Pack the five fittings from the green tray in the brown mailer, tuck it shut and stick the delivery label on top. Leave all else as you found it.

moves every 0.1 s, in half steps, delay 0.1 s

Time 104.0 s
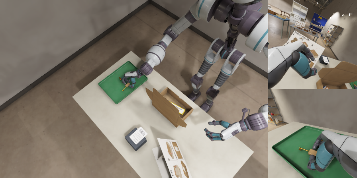C562 R447878461469585458418498557013t524533633i526579635m508554592e550838564 L584804338431557545554500584032t521468653i530416655m506415654e734813383

Rt500499500i500499500
Rt500501499i500498499m500500499
Rt500504497i500496497m500500496
Rt501506497i501495497
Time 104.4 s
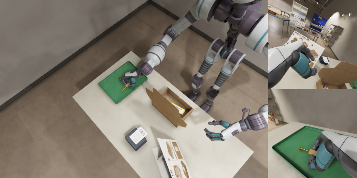C562 R447878461469585458418498557012t524534634i526577636m509554592e550838564 L584804338431557545554500584032t521468653i530416655m506415654e734813383

Rm500500496
Rt500503500i501495499m500500496
Rt500503500m500500496
Rt500501500i500497499m500500496
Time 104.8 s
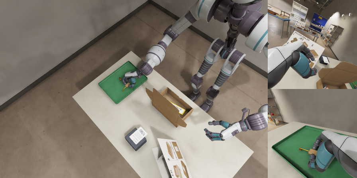C562 R447879461469585458418498557009t525536632i527576635m509555587e550838564 L584804338431557545554500584032t521468653i530416655m506415654e734813383

Rm500500496
Rm500500498
R500496500
R502490499
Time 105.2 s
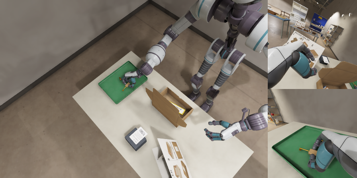C562 R447879461469585457418498557009t524536633i526577635m509555582e550838564 L584804338431557545554500584032t521468653i530416655m506415654e734813383

R506476501
R516464506498498501500
R545452513499494503500
R576446517499490503500
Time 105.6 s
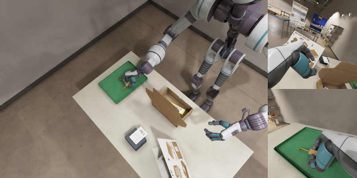C562 R449874461468585457418498557010t524536633i526577635m509555582e551838566 L584804338431557545554500584032t521468653i530416655m506415654e734813383

R600444506497488502500t500502499m500500501e534494554
R615448489497486502500i501495498m500501500e535498542
R619454469498486501500t500503499m500501498e532504522
R616460457498486501500t500504499i501494498e529510505
